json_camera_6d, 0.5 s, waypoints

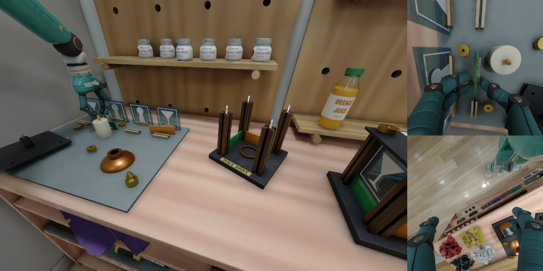R 345 51 -211, 0 85 53, -71 -38 60, 126, tips 0 -75 146, 12 74 147, -12 74 147. L -412 -91 594, 2 81 59, -27 57 -78, 17, tips 0 18 146, 12 -17 147, -12 -16 147. Base. Head 45 32. Camera 317, 0 -85 -53
{"right": {"position": [0.345, 0.051, -0.211], "rotation": [-0.706, 0.376, -0.601, -0.709, -0.375, 0.597], "gripper": 0.126, "thumb": [0.000, -0.075, 0.146], "index": [0.012, 0.074, 0.147], "middle": [-0.012, 0.074, 0.147]}, "left": {"position": [-0.412, -0.091, 0.594], "rotation": [0.962, 0.147, -0.232, -0.274, 0.567, -0.777], "gripper": 0.017, "thumb": [0.000, 0.018, 0.146], "index": [0.012, -0.017, 0.147], "middle": [-0.012, -0.016, 0.147]}, "base": [0.000, 0.000, 0.000], "head": [0.785, 0.559]}

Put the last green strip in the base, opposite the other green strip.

{"right": {"position": [0.345, 0.051, -0.211], "rotation": [-0.705, 0.376, -0.601, -0.709, -0.375, 0.597], "gripper": 0.126, "thumb": [0.000, -0.075, 0.146], "index": [0.012, 0.074, 0.147], "middle": [-0.012, 0.074, 0.147]}, "left": {"position": [-0.409, -0.061, 0.612], "rotation": [0.960, 0.151, -0.237, -0.280, 0.568, -0.774], "gripper": 0.017, "thumb": [0.000, 0.017, 0.145], "index": [0.012, -0.016, 0.147], "middle": [-0.012, -0.016, 0.147]}, "base": [0.000, 0.000, 0.000], "head": [0.783, 0.559]}
